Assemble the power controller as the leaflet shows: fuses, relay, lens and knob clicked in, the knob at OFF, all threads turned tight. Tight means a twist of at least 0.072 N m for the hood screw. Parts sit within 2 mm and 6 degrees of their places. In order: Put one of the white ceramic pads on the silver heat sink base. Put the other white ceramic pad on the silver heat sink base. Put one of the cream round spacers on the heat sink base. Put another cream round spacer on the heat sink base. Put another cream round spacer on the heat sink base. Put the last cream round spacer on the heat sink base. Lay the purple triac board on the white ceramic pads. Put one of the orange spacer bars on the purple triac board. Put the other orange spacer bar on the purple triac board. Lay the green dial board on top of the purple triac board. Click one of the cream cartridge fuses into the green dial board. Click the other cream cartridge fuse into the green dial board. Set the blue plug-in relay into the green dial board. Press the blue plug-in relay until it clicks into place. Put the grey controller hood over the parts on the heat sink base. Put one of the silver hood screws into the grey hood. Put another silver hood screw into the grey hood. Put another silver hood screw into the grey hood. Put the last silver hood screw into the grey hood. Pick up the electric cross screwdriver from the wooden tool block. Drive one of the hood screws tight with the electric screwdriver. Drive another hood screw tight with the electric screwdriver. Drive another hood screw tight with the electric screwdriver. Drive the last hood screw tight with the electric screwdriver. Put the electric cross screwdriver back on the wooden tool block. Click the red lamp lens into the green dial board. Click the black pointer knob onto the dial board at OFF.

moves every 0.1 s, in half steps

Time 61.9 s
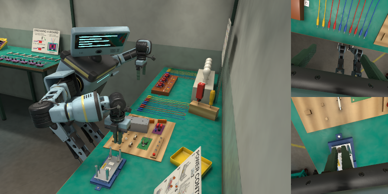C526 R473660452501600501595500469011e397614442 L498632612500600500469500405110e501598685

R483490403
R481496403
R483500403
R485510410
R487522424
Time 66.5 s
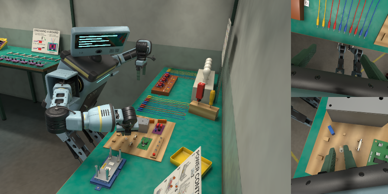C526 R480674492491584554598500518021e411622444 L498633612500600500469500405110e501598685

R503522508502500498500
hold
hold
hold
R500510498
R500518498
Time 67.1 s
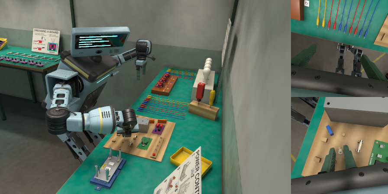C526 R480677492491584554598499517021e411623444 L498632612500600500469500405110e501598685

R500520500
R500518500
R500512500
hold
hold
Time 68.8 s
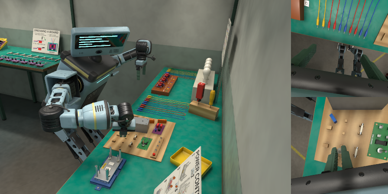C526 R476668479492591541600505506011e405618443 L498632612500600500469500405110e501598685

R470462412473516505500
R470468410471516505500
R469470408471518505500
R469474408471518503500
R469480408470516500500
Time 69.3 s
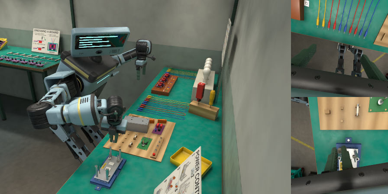C526 R467659454494598518599509488011e395615442 L498632612500600500469500405110e501599685

R469484406470516500500
R469492406470516500500
R469502408468516500500e470498502
R471516418468514498500
R478530431472512497500
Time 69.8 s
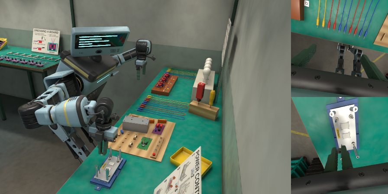C526 R459658429495599489596502472011e386616442 L498632612500600500469500405110e501598685

R487540458484506498500
R496538483
R500524496
R500508500500500500500
hold
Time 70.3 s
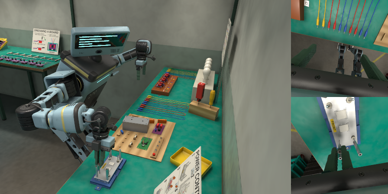C526 R457665423495598482595499469011e384618442 L498632612500600500469500405110e501598685

hold
R500502500
R502504500
R500508500
R500512500
R500526498
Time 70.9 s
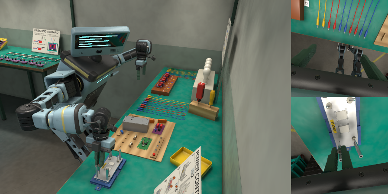C526 R457667423495598482595499469011e384618442 L498632612500600500469500405110e501598685

R500538498
R500544500
R502542500
R500526500
hold
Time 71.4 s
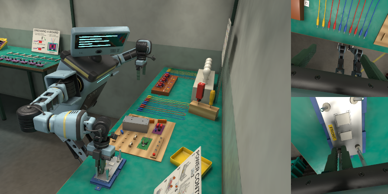C526 R457677423495598482595500469011e384620442 L498632612500600500469500405110e501598685

hold
R500500500500500500510
hold
hold
hold
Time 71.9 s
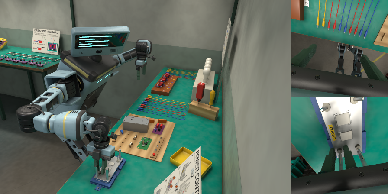C526 R457677423495598482595499469021e383620442 L498632612500600500469500405110e501598685

R502490500
R502472502
R507450509
R516432522502500500500
R528428540504500500503
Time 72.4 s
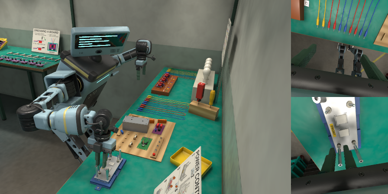C526 R459666426495598483595499469021e385618442 L498632612500600500469500405110e501598685

R540436555504500498500e540476499
R549450566504500498507e548474500 Le498494502
R552462573e556480503
R554472575504500500507e562482505
R557476577504500498500e562482507
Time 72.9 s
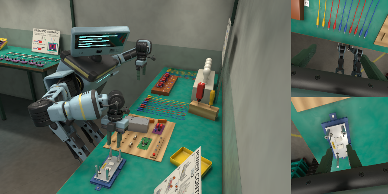C526 R472653444496599487595500469036e399612442 L498632612500600500469500405110e501598685

R559484578504500498508e565480512
R557492577504500498500
R559494578504500498508
R559496579504500498500
R559502579504500498507
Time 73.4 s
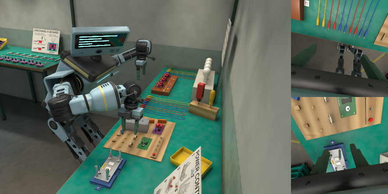C526 R489651466497600491595500469052e418608447 L498632612500600500469500405110e501598685

R559504579504500498500e565492528
R557508579504500498505e565490532
R557510577504500498500e566496536
R559514578504500498503e566500540
R559518578504500496500e567504544
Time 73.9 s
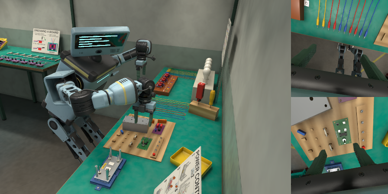C526 R505653488498600495595500468067e438607457 L498632612500600500469500405110e501598685

R557520577504500496500e561504545
R557524577506500497500e563508550
R556530575e556514551
R554536573504500498500e556518555
R550544568504500498500e550520554
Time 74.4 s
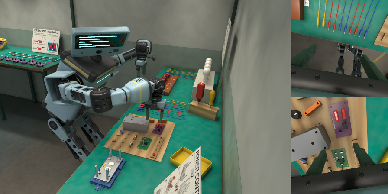C526 R520661509499600499595500468067e455610471 L498632612500600500469500405110e501598685

R545554562504500496500
R533558544
R518550520
R505532505
R500514500
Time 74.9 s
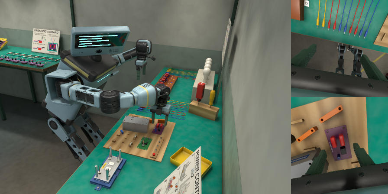C526 R528674519500600501595500468067e462617479 L498632612500600500469500405110e501598685

R500504500
hold
R500500500
R500508500
R500522500
R500534500
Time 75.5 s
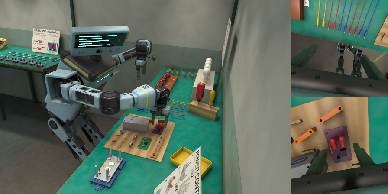C526 R528677519501600501595500468067e462618479 L498632612500600500469500405110e501598685

R500536500
R500528500
hold
R500502500
R500500500502500500485
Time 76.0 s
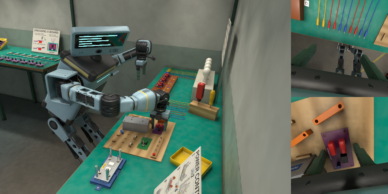C526 R528682519501600501595500468067e462621479 L498632612500600500469500405110e501598685

hold
R500500500500500500500
hold
hold
R500500500500500500493
R500500500500500500504
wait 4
R498480498
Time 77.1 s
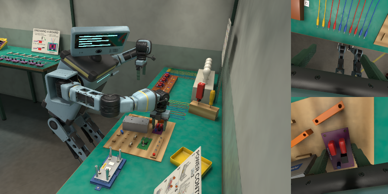C526 R528682519501600502595500468057e462621479 L498632612500600500469500405110e501598685

R497458494e498472496
R486434482e488462482
R474422467e474462467
R464424449e461460455
R453436436
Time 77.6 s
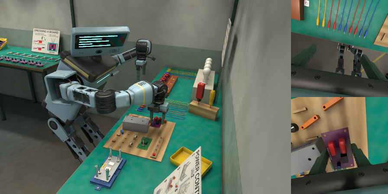C526 R523665512501600502595499468057e456612472 L498632612500600500469500405110e501598685

R446450427
R443462421
R443470419
R441476419e429492449 Le500500498
R439484416e427492453
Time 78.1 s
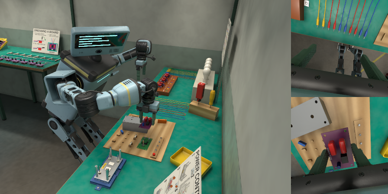C526 R507655490501600502595499468057e438609456 L498632612500600500469500405110e501598685

R439488416
R439492416
R439498416
R439502416
R439504416
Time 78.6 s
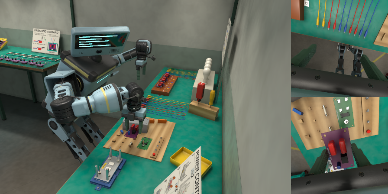C526 R490653467501600501595499468057e417611446 L498632612500600500469500405110e501598685

R439508416e428508481
R441512417e427506485
R441518417
R441524419
R445530423
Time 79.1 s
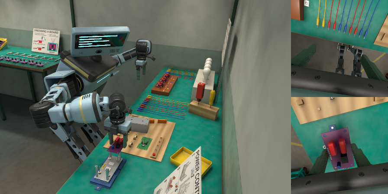C526 R473657443501600501595499468057e397615442 L498632612500600500469500405110e501598685

R454538432
R471540456
R486538482
R496522496
hold
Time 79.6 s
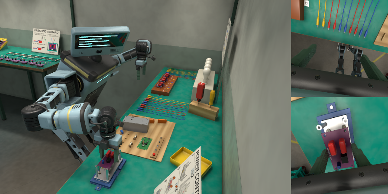C526 R466667433501600500595499468057e390618442 L498632612500600500469500405110e501598685

hold
R502502500
R502504500
R500508500
R500512502
R500522502
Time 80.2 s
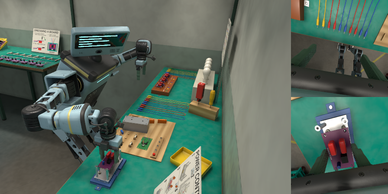C526 R466668433501600500595499468057e390618442 L498632612500600500469500405110e501598685

R500532500
R500536498
R500532500
R500518500
R500506500
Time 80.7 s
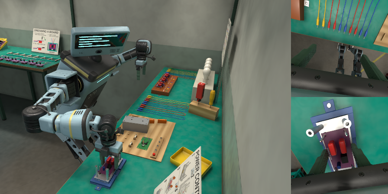C526 R466676433501600500595499468057e389620442 L498632612500600500469500405110e501598685

hold
hold
R500500500500500500510
hold
hold
hold
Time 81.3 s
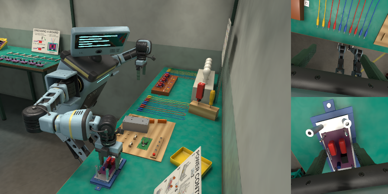C526 R466676433501600500595499468067e389620442 L498632612500600500469500405110e501598685

R500490500
R502472502
R507452511500498500500
R517434528500496500500e520478500 Le500500500
R529430546500496502500
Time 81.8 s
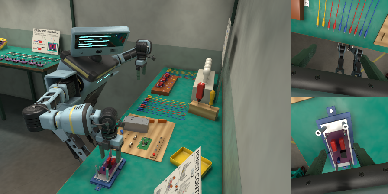C526 R468666436501600500595499470067e391618442 L498632612500600500469500405110e501598685

R541442563500494502500
R548460574500494500500
R551470579500494500500
R553478581500494500500
R553486583500494500500e563484513
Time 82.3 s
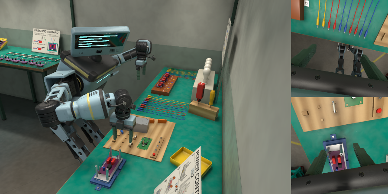C526 R481655456501600500597499475067e406613443 L498632612500600500469500405110e501598685

R553494583500494500500e566482518
R555496583500494500500e572484523
R555500583500494500500
R555502583500494498500
R555506583500494500500
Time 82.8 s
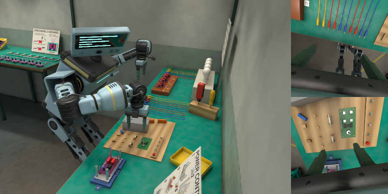C526 R496654480501600500598499481067e426610450 L498632612500600500469500405110e501598685

R555510583500494500500
R555512583502494498497e568494542
R553512583502494498500e567494546
R553514583500494500500e568496552
R555520583500494500500
